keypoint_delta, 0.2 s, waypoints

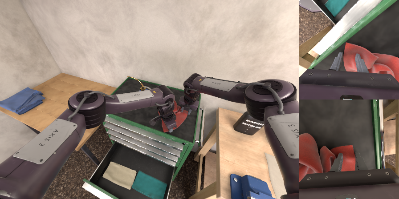R 247 602 518, 8 98 16, 89 0 -45, 35. L 116 602 391, 20 98 8, -37 0 93, 35. Base. Head 0 43. Camera 1582, 0 69 73, 100 0 0

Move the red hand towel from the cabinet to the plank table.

R500501501 L501503500 B500500500
